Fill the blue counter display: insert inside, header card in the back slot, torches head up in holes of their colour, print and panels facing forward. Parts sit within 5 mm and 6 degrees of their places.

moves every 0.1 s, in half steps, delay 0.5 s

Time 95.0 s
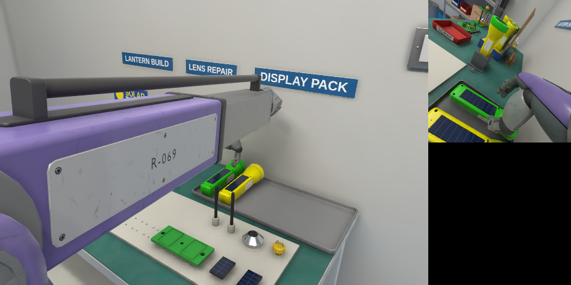C522 R512602465495600494420500560050t515515622i523580623m506580623r491531578l482532570e529549432

R499546496
R499548498t500502500m500499500
R499542498t500503500i500497500m500497500
R501526497
R501512496i500501500m500499500
Rt501511498i500497500m500495499r500499497l500500499
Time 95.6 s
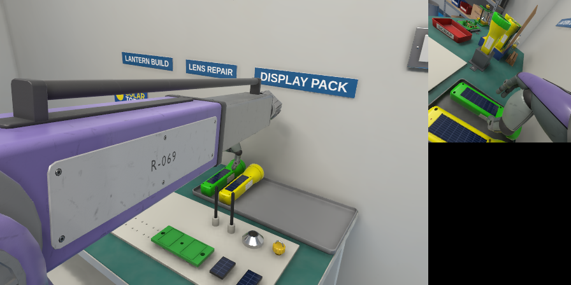C522 R512606465495600494420500560050t515515622i523580623m506580623r491531578l482532570e529552432

R499498498t499500500i500499500m500499500r500500499l500500501
Rt500496501i500496500m500497501
Ri500495500m500501501
Rt500497500i500493500
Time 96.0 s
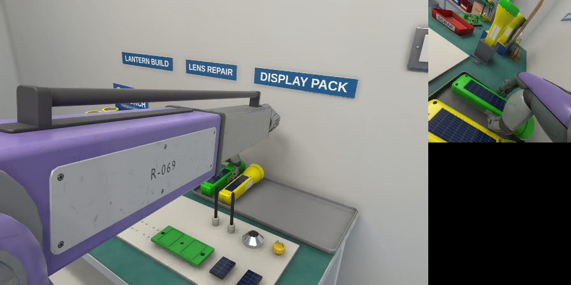C522 R511614465495600494420500560046t515517622i523578623m506578623r491531578l482532570e529560432

Ri500493500
Rt500512498i500494499m500493499r500499498l501500499
Rt502524495i499490498m499487497r500499496l501499497
Rt503531490i498485496m499484495l502499496
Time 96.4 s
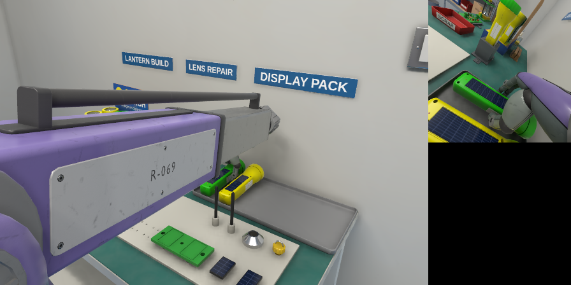C522 R511615465495600494420500560042t515519622i523576623m506576623r491531578l482532570e529560432

Ri498483496r500499496l502499496
Rt503529490i498481495m500485495r500499496l502500496
Rr500499496l501499496
Rr500499496l501499496
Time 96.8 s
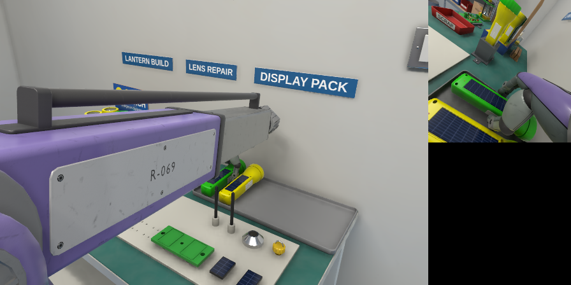C522 R511615465495600494420500560040t515518622i524570623m506575623r491531578l482532570e529560432

Rt503530490i498482496r500499496l501499496
Rr500499496
R501488497r500499496
R501474497r500499496l500501499
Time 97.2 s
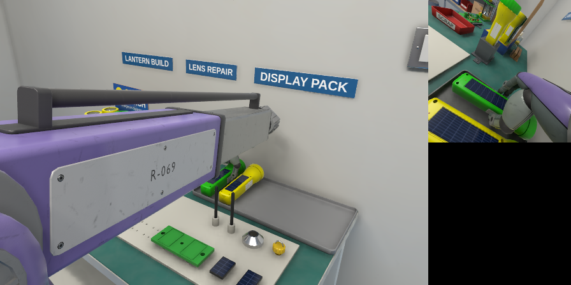C522 R511615465495600494420500560035t515521622i523571623m506571622r492530574l483531565e529560432

R499452498
R493430498501500497500
R479410495502502495500r500500497l500501499
R461402491505502490500
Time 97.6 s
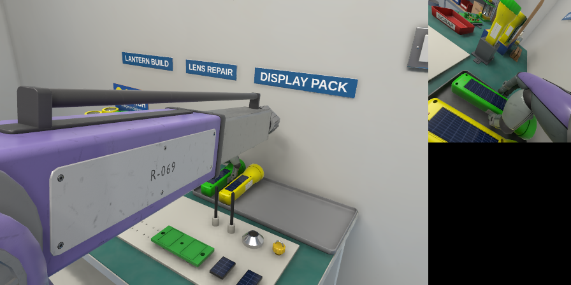C522 R511615465495600494420500560035t515521622i524570623m507571622r492529569l484530560e529560432

R445400488507504485500
R434402488508504482500
R427406486510504481500
R424410485512504481500
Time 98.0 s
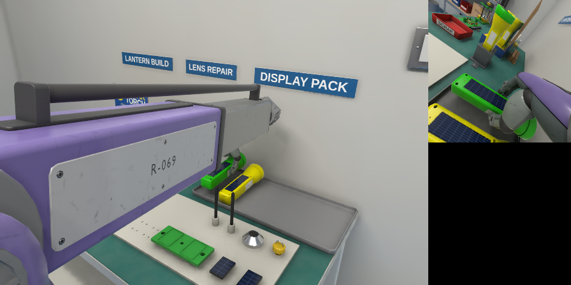C522 R511607465496600494420500560035t515521622i524570623m507571622r492528566l483530558e528553431

R422412484513504478500
R418416485513506478500
R410422488517506477500
R406432492521506475500
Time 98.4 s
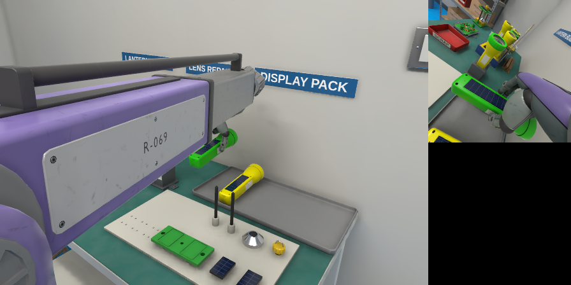C522 R501587464505600498421505562035t515521622i524570623m507571622r492528565l483531556e514534426

R403450497523506475500
R401472504525506474500t503530489r500501498
R402488512529506475500
R407502519529504475500
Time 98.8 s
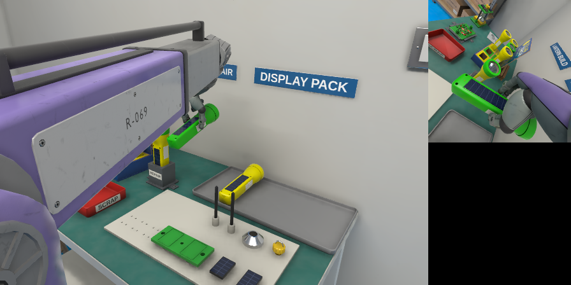C522 R486570461521598507425511565035t515521622i524570623m507571622r492528565l483531556e493518418

R412512521531504474500
R415520522532502476500
R418526521532500476500
R419530523532498476500
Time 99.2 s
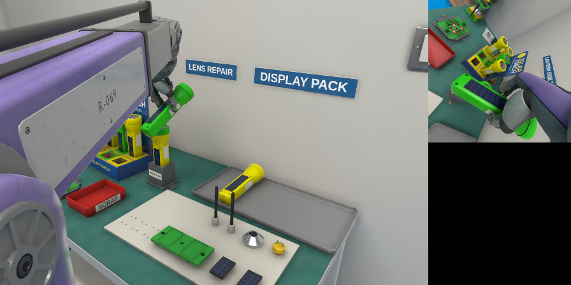C522 R466559462539590520430514570035t515521622i524570623m507571622r492528564l483531556e467511410

R423532523532496478500
R425534523530494478500
R434534524529492479500
R441534526527490480500
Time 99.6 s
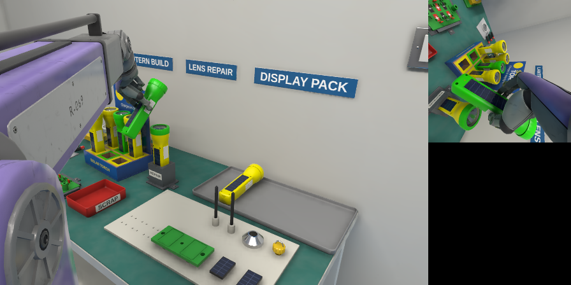C522 R448561467555575536435511575035t515521622i524570623m507571622r492529564l483531556e444519405

R446534526525490480500
R452534526524490483500
R456534526522490484500
R461534529521488482500
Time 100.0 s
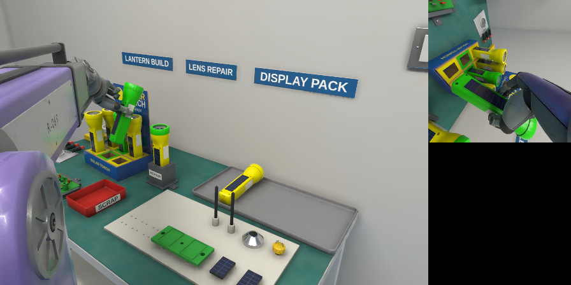C522 R432567473565556552435505576035t515521622i524570623m507571622r492529564l483531556e426533403

R465530527518490485500
R472526523515490488500
R480518516512494491500
R489510510508496493500
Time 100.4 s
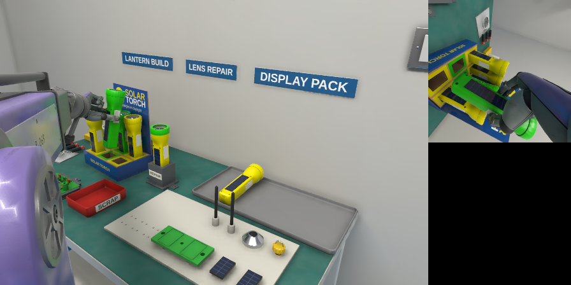C522 R421573478567538563431501572035t515521622i524570623m507571622r492529564l483531556e415547404

R493504505505496496500
hold
hold
hold
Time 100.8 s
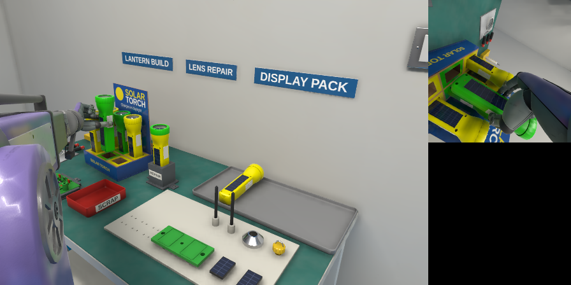C522 R413580485565520573425499567035t515521622i524570623m507571622r492529564l483531556e410560407

R502498499
hold
R504498499
hold
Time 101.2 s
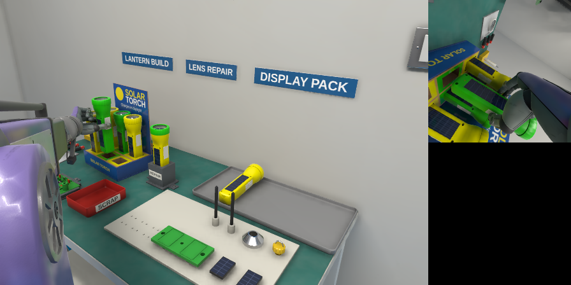C522 R410582487564515576424499565035t515521622i524570623m507571622r492529564l483531556e409564408

R502498499
hold
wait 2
R501506502
R499516504
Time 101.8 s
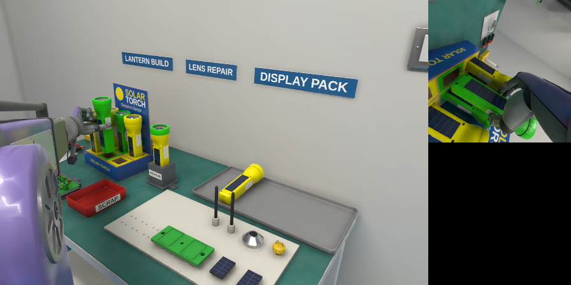C522 R411582487564515576424499565035t515521622i524570623m507571622r492529564l483531556e409564408

R499520504
R500520500
R501524497
R501530497
R502536499
R502540499
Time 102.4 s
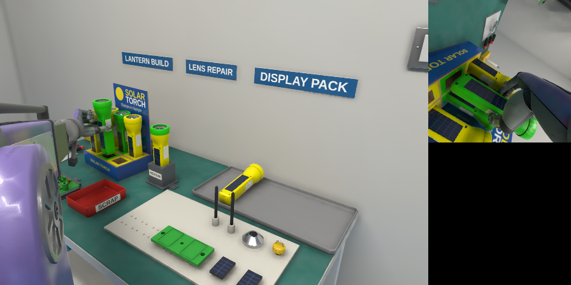C522 R411584488564515575424499565035t515521622i524570623m507571622r492529564l483531556e409565409

R501536497
R501528497
hold
hold
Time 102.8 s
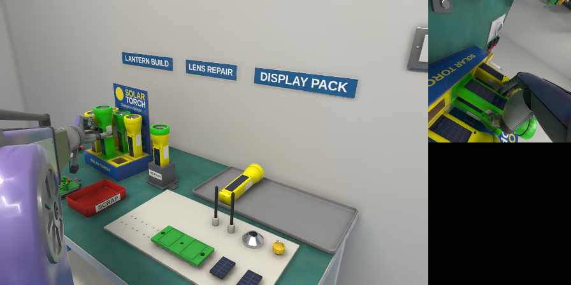C522 R411590488564515576424499565035t515521622i524570623m507571622r492529564l483531556e409570410

R501500497499500503500
hold
hold
Rt503523493i499486497m499489497
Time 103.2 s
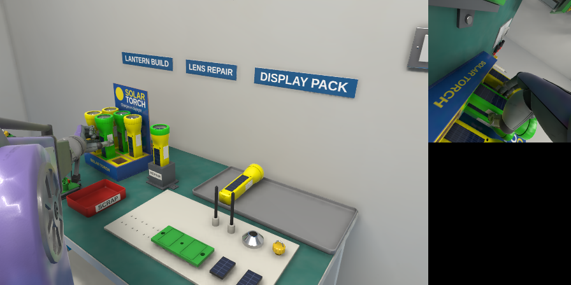C522 R411597488564515576424499565035t515521622i524570623m507571622r492529564l483531556e409577410

Rt501508498i500495499m500496499r500500499
Rt500499500i500501500m501500500r500499500
Rm500501500r499500500
Ri500501500r500501500
Rt501500500i500501500m500501500
Rt501498500i500503500m500503500r500500499
Rt501496500i500506500m500506500r500500503l500499504
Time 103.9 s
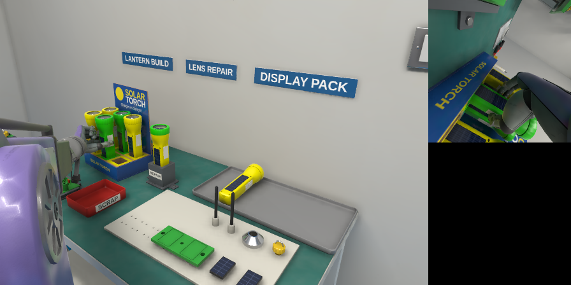C522 R411597488564516575424499565036t515520622i524571623m506571623r492529564l483531556e409577410

R495494493t500497500m500505500r499501507l499500505
R486492479t500499500i500503500m500502500r499501506l500499508
R474488463t500501500l500501508
R461484446r500501503l500501504
R471476436494502502500r500501503l500501503
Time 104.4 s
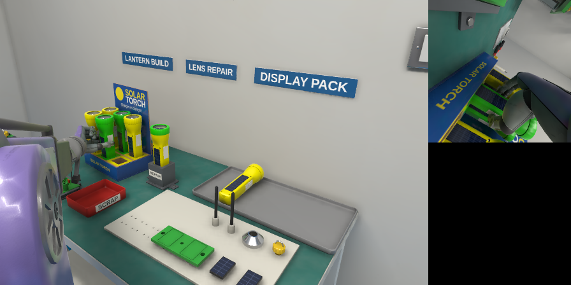C522 R411598488564516575424499565041t515518622i524573623m507574623r493529564l483531556e409577410

R499464432486504507500t500501500r500501503l500501502
R529454439479504514500t500499500i500502500m500502500r499501503l500501502
R550450450478506516500l500501502
R560450466478506516500i500501500r500500502l500501502
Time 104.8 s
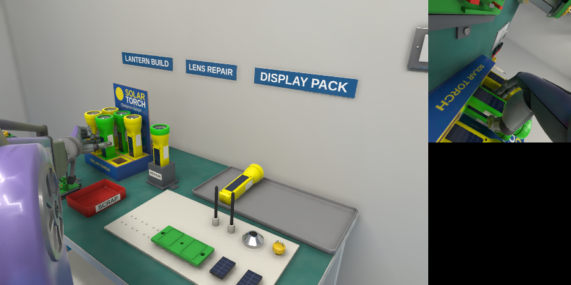C522 R408596484564516575424499565048t515516622i524578623m506578623r492530572l482530564e407576406

R567452478480508516500
R573452491480508516500l500500502
R577454502480508516500
R581454507483508517500
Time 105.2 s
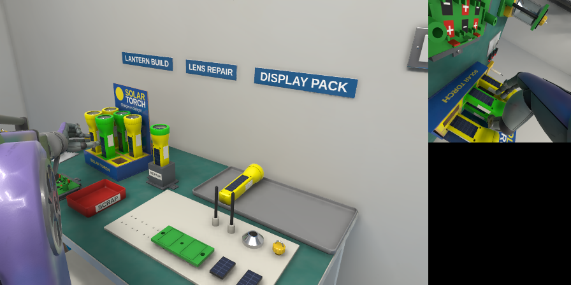C522 R406590471564525573425501566047t515516622i524579623m506578623r492531576l482532567e406566395

R587456511483508517500l501500501
R592456514481508518500
R601456515478508521500
R605460515476506521500
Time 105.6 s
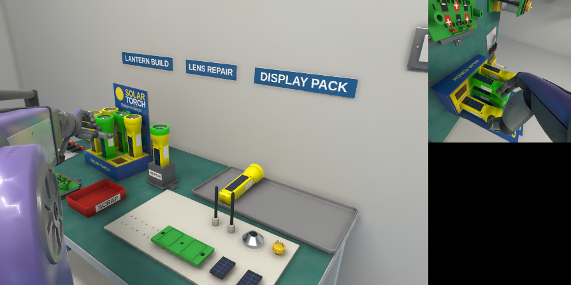C522 R418582466564541566428502569049t515516622i524580623m507580623r491531578l482532569e418551392

R611466513477502523500
R617476511475500524500
R621486505475498526500
R617500500473498527500
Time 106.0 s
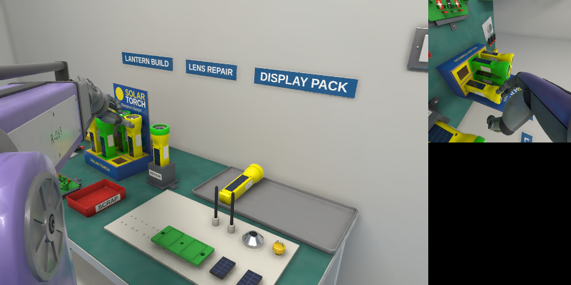C522 R437573468561558554432503573050t515515622i524580623m507580623r492531578l482532570e433537397

R617512494473496527500
R613524489473494525500
R612534481475494524500
R611540477475494526500
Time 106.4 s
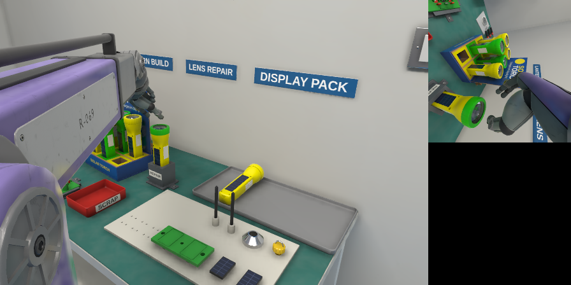C522 R460567470551576541432505574050t515515622i524580623m507580623r492531578l482532570e456525406

R608544474475492526500
R605548473475492526500
R602552470477492523500
R597556469477492523500
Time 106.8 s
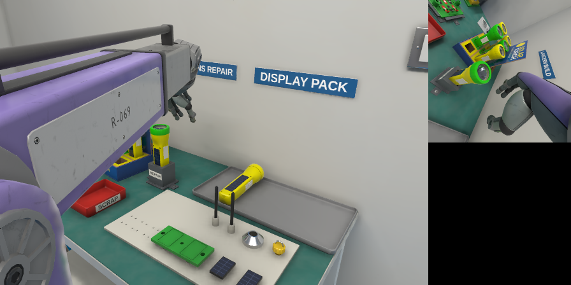C522 R483570469534590527429506570050t515515622i524580623m507580623r492531578l482532570e484522413

R593562469478492523500
R575566473483494519500
R550564480490496512500
R528556488494498506500
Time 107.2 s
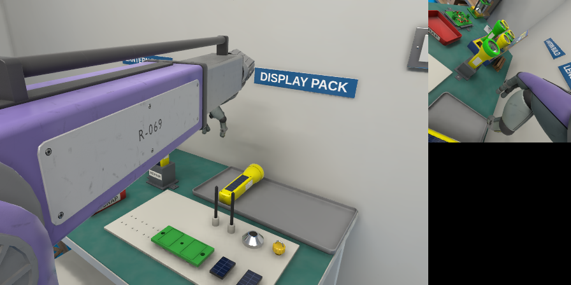C522 R505579464515598512424504565050t515515622i524580623m507580623r492531578l482532570e512528419

R511538494
R501520497
hold
R499500498
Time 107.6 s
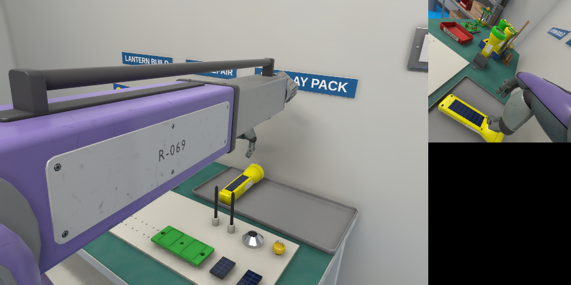C522 R521591458501600499421501561050t515515622i524580623m507580623r492531578l482532570e536540422

hold
hold
hold
hold
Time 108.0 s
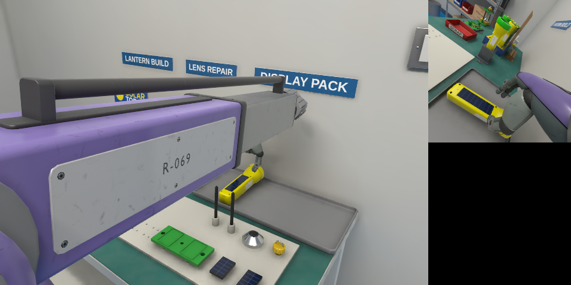C522 R526602456496600495420500560050t515515622i524580623m506580623r492531578l482532570e541548423

R498496494
hold
R499496496
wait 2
R499512496
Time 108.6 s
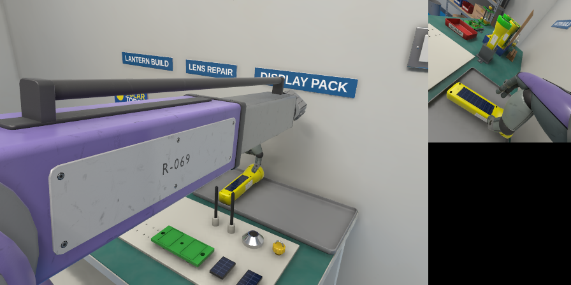C522 R526602456496600495420500560050t515515622i524580623m506580623r492531578l482532570e541549423

R498530494
R499544496
R499550498t500501500m500498500
R499544498t500503500i500497500m500497500
R501528496t500507499i500498500m500496499r500500499l500500499
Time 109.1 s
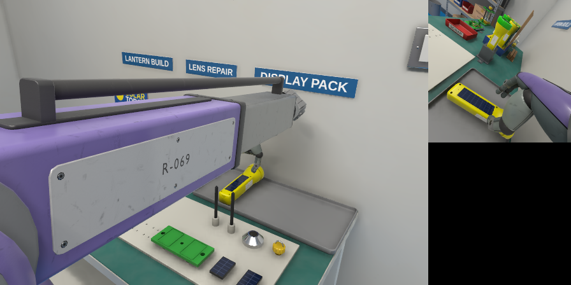C522 R526602456496600495420500560050t515515622i524580623m506580623r492531578l482532570e540549423

R501512496t500499500i500501500m500499500r499500500l500500501
Ri500499500
Rt501506499i500495499m500496499r500500499l501500500
Rt501516497i499490499m500492498r501499496l502499497
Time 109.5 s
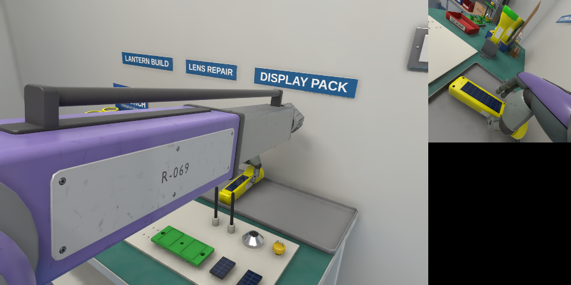C522 R525612456496600495420500560049t515516622i524580623m506579623r492531578l482532570e540556423

Rt500499500i500499500m500500501r500500499l501501500
Rt500500501i500501500m500500501
Rt501512498i500494500m499494499r500500499l500501500
Rt502525492i499487498m499487496r500499496l501499496
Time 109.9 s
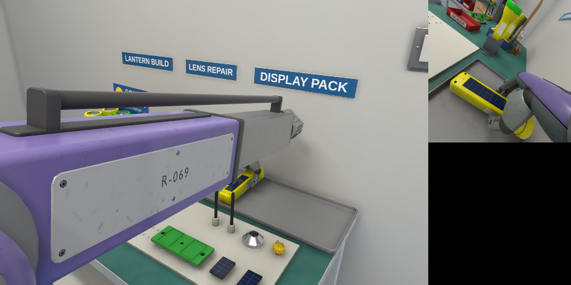C522 R526615456496600495420500560046t515516622i524578623m506577623r491531578l481532571e540560423

Rt502529490i499485497m499485495l502499496
Rt502527490r500499496l502500496
Rt503528490i498484497m500484495r500499496l502500496
Rr500499496l501499496
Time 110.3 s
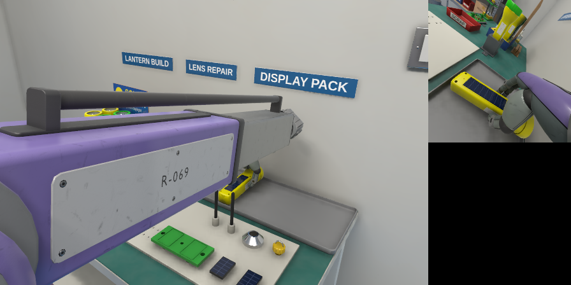C522 R526615456496600495420500560039t515520622i524575623m506575623r491531578l482532570e540560423

Rr500499496l500499496
Rr500499496l500499496
R499488498r500499496
R499472498r500499496l501501498
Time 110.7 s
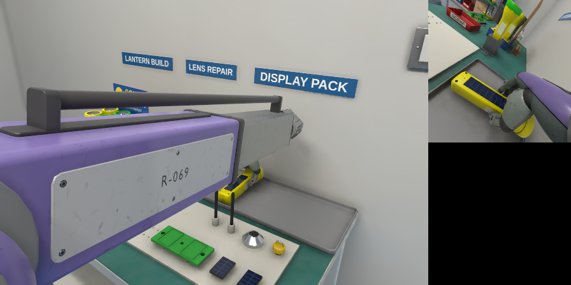C522 R526615456496600495420500560035t515523621i524573623m506573622r492530574l483531565e540560423

R497450497r500500496
R495428498501500497500
R481410500506502494500
R462400501512506487500r500500497
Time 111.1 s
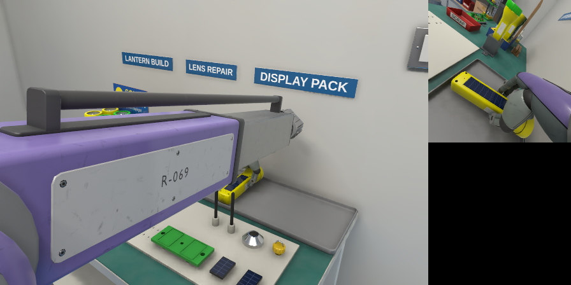C522 R526615456496600495420500560035t515523622i523573623m506573623r492529569l483530559e540560423

R446398503517508481500
R436400504520510478500
R429404504521510475500
R424406502523508475500
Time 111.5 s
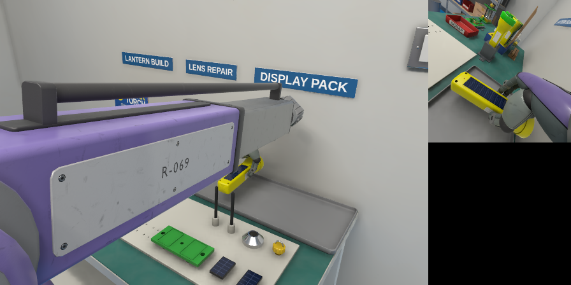C522 R525604456498600496420501560035t515523622i523573623m506573623r492529566l484531557e539552422

R424410502523508477500
R422414501526510478500
R418416502526510478500
R413418500528508477500
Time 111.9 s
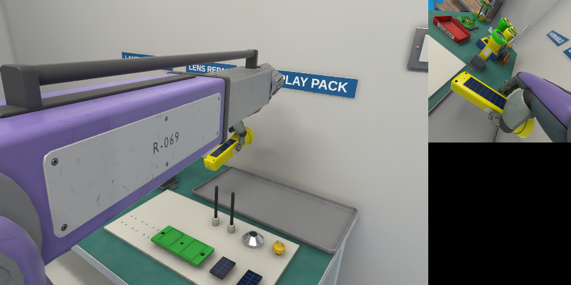C522 R514583458511599507424504565035t515523622i523573623m506573623r492529565l484531557e524533416

R409426501528508477500
R405434502530508476500
R398446505530508476500
R392464507532506476500
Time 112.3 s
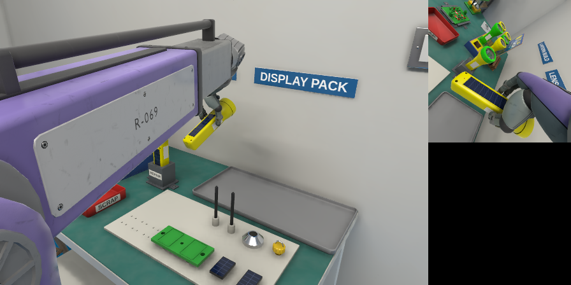C522 R500568459527594520429505570035t516523622i523573623m506573623r492529565l484531557e502519408

R395486510530504476500
R396506512529502475500
R402522512527500475500
R409534512526496478500t501529489
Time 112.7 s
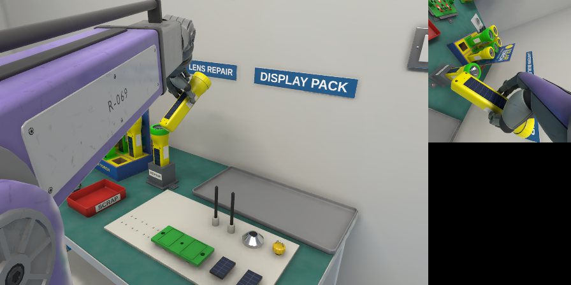C522 R482552460544583535434503575035t516523622i523573623m506573622r492529565l484531557e478511399

R421540511524494479500
R432546512520494480500
R441548513518492481500
R445550513517490481500
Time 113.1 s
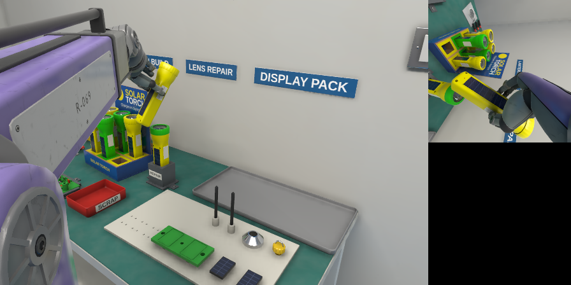C522 R458548464560562551437497578035t516523622i523573623m506573622r492529565l484531557e453515393

R449552512514490484500
R453554513514490484500
R457556516513490483500
R462556518511490483500
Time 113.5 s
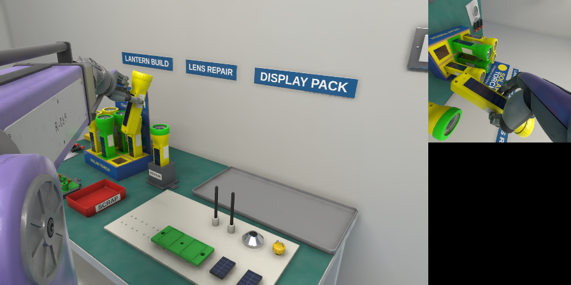C522 R442557467566544561434495575035t515523622i523573623m506573623r492529565l484531557e436530392

R466552519509490484500
R474544516510492486500
R481536511509494488500
R488522507504496494500
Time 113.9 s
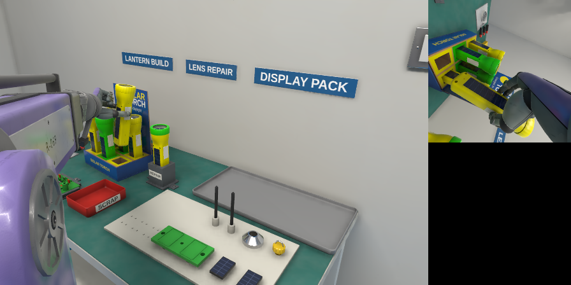C522 R432568470566529570428496569035t515523622i523573623m506573623r492529565l484531557e427544393

R494508502501496497500
hold
R502498499
R502498499
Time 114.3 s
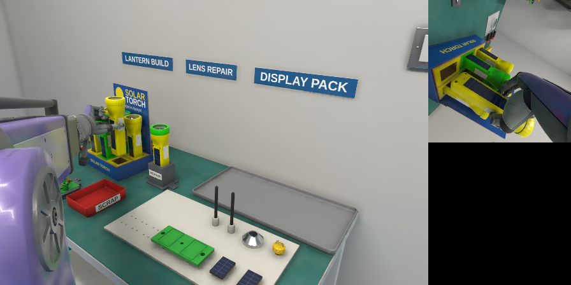C522 R425578475564516575424499565035t515523622i523573623m506573623r492529565l484531557e422558396

hold
hold
Rt503529490
R504498499
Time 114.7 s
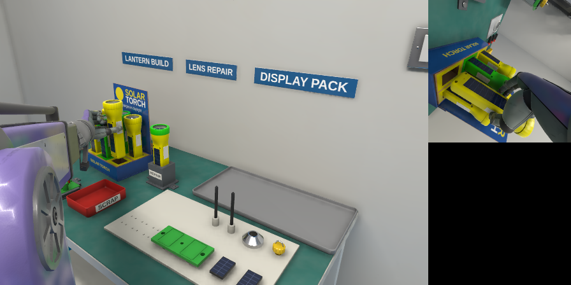C522 R423580475562514577422500563035t515523622i523573623m506573623r492529565l484531557e422562397

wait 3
R501504502502502499500
R499512504
R499518504
R501518502501500502500
